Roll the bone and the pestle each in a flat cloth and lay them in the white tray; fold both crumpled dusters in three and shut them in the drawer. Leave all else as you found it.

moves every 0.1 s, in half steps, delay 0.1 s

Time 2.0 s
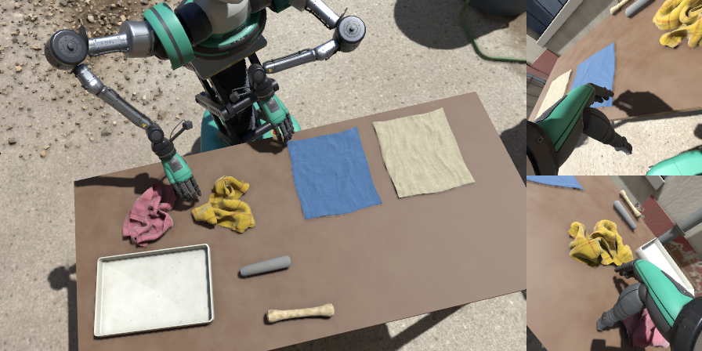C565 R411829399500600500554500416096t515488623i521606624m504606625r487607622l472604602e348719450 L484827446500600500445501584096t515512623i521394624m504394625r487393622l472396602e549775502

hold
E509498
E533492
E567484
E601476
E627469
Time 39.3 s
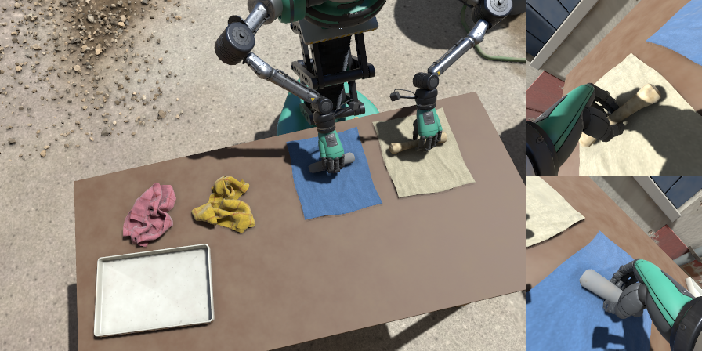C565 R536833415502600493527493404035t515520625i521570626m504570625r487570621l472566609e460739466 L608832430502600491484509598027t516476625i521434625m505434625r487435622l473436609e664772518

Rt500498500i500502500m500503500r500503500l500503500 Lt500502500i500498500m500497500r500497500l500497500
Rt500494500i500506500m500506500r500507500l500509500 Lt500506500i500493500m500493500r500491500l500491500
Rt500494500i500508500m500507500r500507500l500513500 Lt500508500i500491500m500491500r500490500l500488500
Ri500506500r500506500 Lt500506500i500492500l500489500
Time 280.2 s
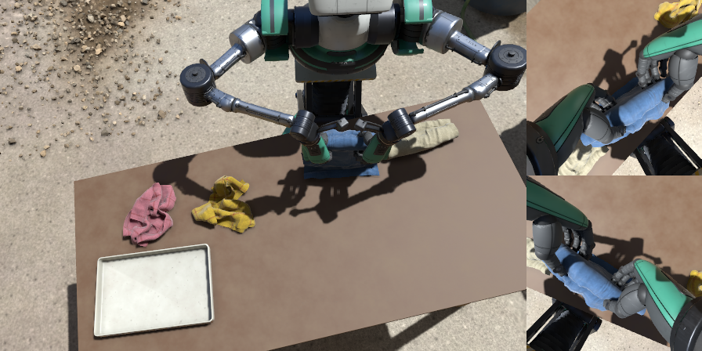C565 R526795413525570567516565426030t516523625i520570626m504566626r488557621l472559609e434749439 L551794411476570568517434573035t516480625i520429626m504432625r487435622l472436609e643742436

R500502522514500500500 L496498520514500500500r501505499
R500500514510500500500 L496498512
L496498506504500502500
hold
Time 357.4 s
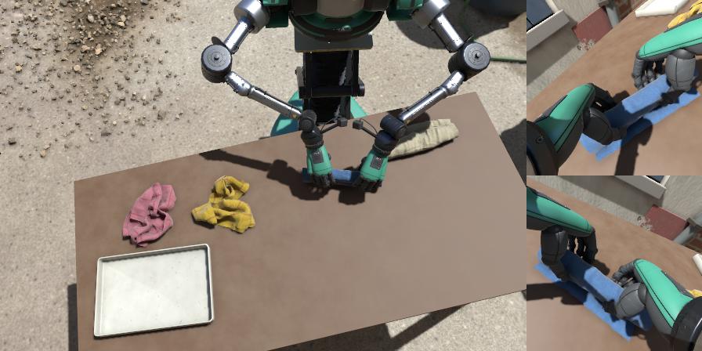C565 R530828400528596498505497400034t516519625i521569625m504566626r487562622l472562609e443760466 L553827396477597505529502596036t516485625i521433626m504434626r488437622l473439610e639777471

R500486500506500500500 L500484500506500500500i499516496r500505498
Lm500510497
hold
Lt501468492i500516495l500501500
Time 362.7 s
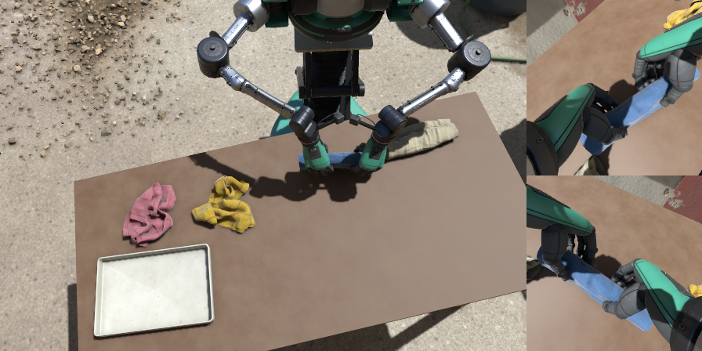C565 R527816407528591532516528405034t516519625i521569626m504566626r487562623l472561609e442753466 L551815406476592532518471594036t517485625i521433626m504435626r488437622l473442610e635769465

R500518478476500498500 L500518480476500500500
R500518478476500500500 L500518480474500500500
R500520480476500500500 L498520480476500500500
R500518480474500500500 L498520482476500500500
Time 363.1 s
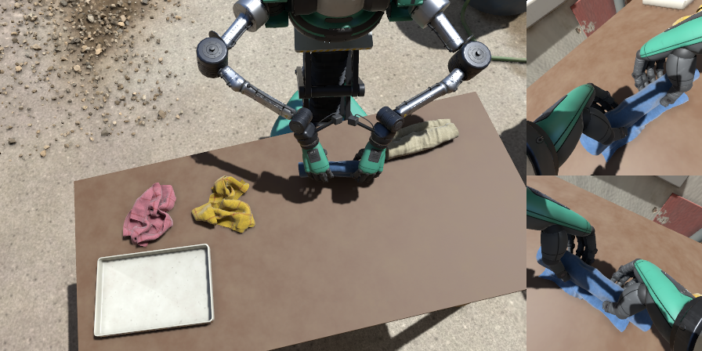C565 R527820402528595516516512402034t516519625i521569626m504566626r487562623l472561609e441754467 L551820400476596516518488598036t517485625i521433626m504435626r488437622l473442610e636772467

R498518480474500500500 L498520482476500500500
R498518480476500500500 L498518482474500500500
R500518482476500498500r501494498 L498518482476500502500
R500516486476500498500 L500518486476500502500
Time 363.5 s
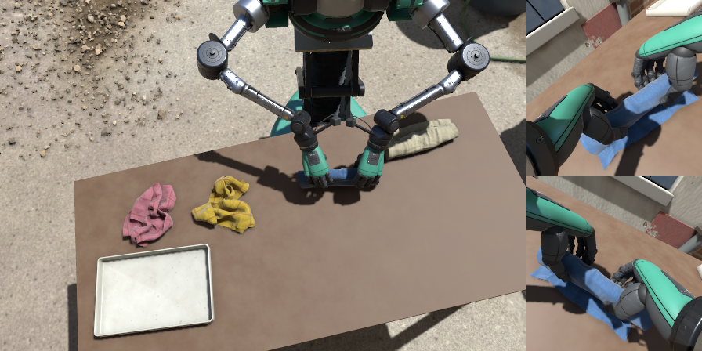C565 R527825397527596500516495401034t516519625i521569626m504566626r487562623l472561609e441757468 L551824396476597500518505598036t518485625i521433626m504435626r488438622l473442610e637775469

R500514488474500498500 L500516490476500500500
R500512490474500500500 L498514492476500500500
R500512492476502500500 L498514492476502500500
R500510492476502500500i499485496e500528508 L498512492476502500500e502518512
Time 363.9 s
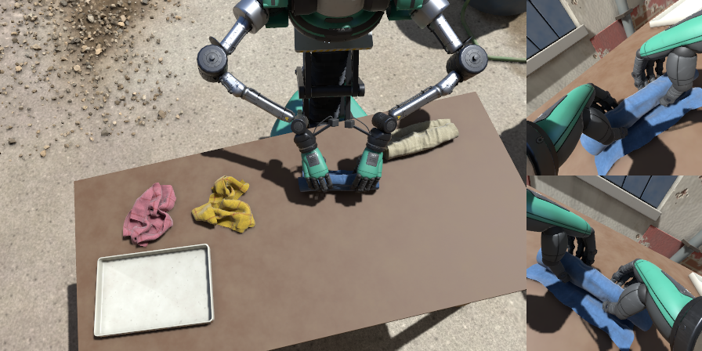C565 R527828394528595483516478404034t516519625i521569626m504566626r487562623l472561609e440763469 L551827392476596484518521596036t518485625i521433626m504435626r488438622l473442610e638779471

R500512492476500500500e500528508 L498512494476500500500e502518512
R500510492476500500500 L498512494478500500500
R500510494480500498500m500490497 L498512496482500500500
R500504494486500498500 L500506496486500500500
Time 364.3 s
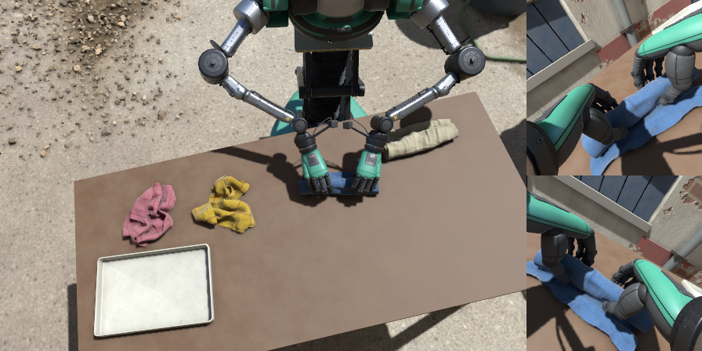C565 R526831392527591468516463408033t516518625i521568626m504565626r487562623l472561609e439769471 L550830390476592469518536592036t518485625i521433626m504435626r488438622l473442610e638783474

R500502496492500500500 L500504498492500500500
Rt502532491i499485496 L500504500496500500500
L500504500
hold
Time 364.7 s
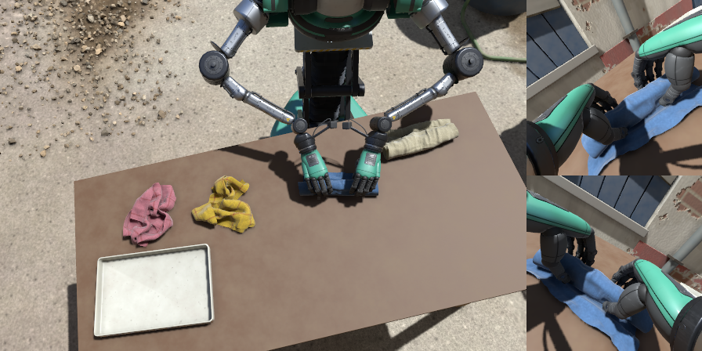C565 R526831391527589464516459410033t516518625i521568626m504565626r487562623l472561609e439773472 L550830390476590464518541589036t518485625i521433626m504435626r488438622l473442610e638786475

Ri500485496m501490496
Rl500499500
R500500500
Rt501524495i500491498m500495498r500500499l500504501 L500502500502500500500t499474495i499510497m500505498r500499499l499495501
R500496502502500500500t499508498i500503499m500506499r500508499l500513501 L500500502t498490498i500496499m500493499r499488500l499485501
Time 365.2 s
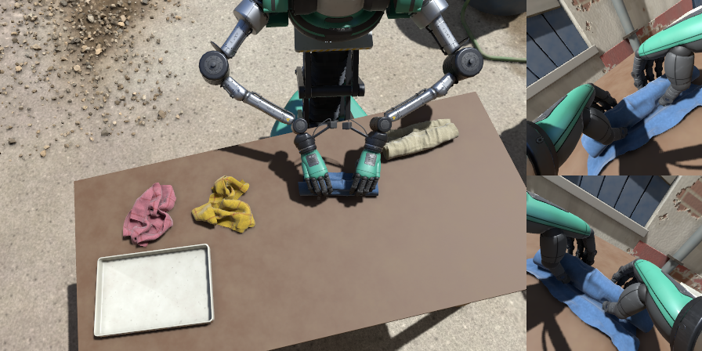C565 R526831391527589464516459410033t516518625i521568626m504565626r487562623l472560609e439773472 L550831390476590464518541589036t518485625i521433626m504435626r488438622l473441610e638786475

R502494502504500500500t499496499i500512500m500514499r500513499l500520500 L500498502506500500500t497502499i500488499m500485499r500481500l500481501
R502494502508500500500t499492500i500513500m500513499r500518499 L500494502508500500500t497506499i500486499m501484499l500482499
R500496500514500500500t499490500i500510500m500511500r500513500l501511499 L502492498514500500500t498509500i500488499r500490499l501488499
R498498498520500500500t500495500i500504500m500504500 L502496498520500500500t499505500i500495500l500492499
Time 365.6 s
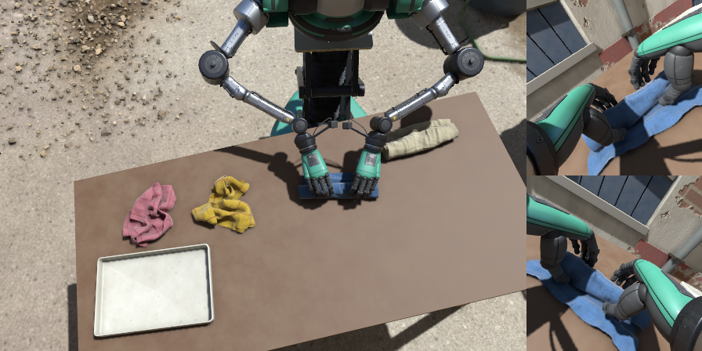C565 R527831392528590467516462409050t515515625i521580626m504579625r487578621l472580610e439771472 L550830390475591468518537591052t515487624i521420625m504419625r488420622l472420610e638785474

R500498496526500500500t500499500 L500498494526500500500t500501500m500499500r500498500l500496499
R500500494532500502500i500499500 L500500492530500498500
R500500492534500502500i500499500e522452474 L500498490532500498500i500501500
R498502492532500500500e524454476 L500500492532500500500
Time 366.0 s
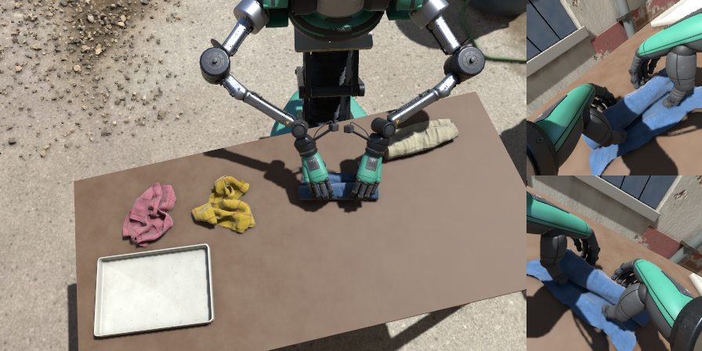C565 R527831391527595485516480403054t515512625i521582626m504582625r487582622l473584609e441765468 L550830390476596485518519597058t515489624i521417625m504417625r488417622l472415609e636780471

R500502494530500500500e524464478 L500502494532500500500
R500502494530500500500 L500502494530500500500
R500502496526500500500 L500502494524500500500e480484480
R500500496518500500500 L500500494518500500500
